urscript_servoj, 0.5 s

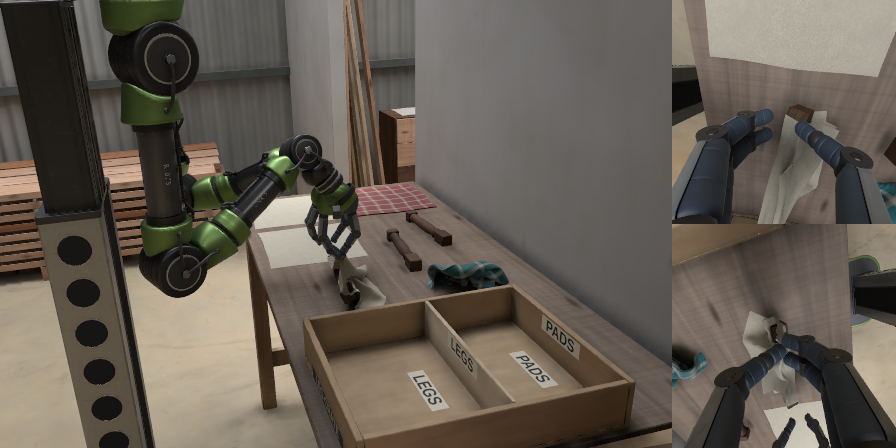R joints -23 -9 132 -21 -89 -152, 416 -121 155, 1 0 -100, -98 18 -1, 0, tips 0 -6 146, 12 6 147, -12 6 147. L joints -20 -5 119 -11 -82 -162, 442 108 96, -10 0 -99, 99 0 -10, 23, tips 0 21 145, 12 -20 147, -12 -19 147. Torso joints 704. Base. Camera 100 -1339 685, 23 91 -35, 96 -26 -4
servoj([-0.4077, -0.1512, 2.3096, -0.3729, -1.5448, -2.6583]) # right
rq_move(255) # right
set_thumb([0.000, -0.006, 0.146]) # right
set_index([0.012, 0.006, 0.147]) # right
set_middle([-0.012, 0.006, 0.147]) # right
servoj([-0.3452, -0.0886, 2.0822, -0.1901, -1.4265, -2.8279]) # left
rq_move(208) # left
set_thumb([0.000, 0.021, 0.145]) # left
set_index([0.012, -0.020, 0.147]) # left
set_middle([-0.012, -0.019, 0.147]) # left
set_torso([0.704])
set_base([0.000, 0.000, 0.0000])

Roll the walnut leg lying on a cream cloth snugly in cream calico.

servoj([-0.4252, -0.2097, 2.3224, -0.3827, -1.5078, -2.6278]) # right
set_thumb([0.000, 0.002, 0.142]) # right
set_index([0.012, 0.000, 0.144]) # right
set_middle([-0.012, 0.000, 0.144]) # right
servoj([-0.3444, -0.1395, 2.1239, -0.2034, -1.3677, -2.8227]) # left
rq_move(241) # left
set_thumb([0.000, 0.013, 0.145]) # left
set_index([0.012, -0.011, 0.147]) # left
set_middle([-0.012, -0.009, 0.147]) # left
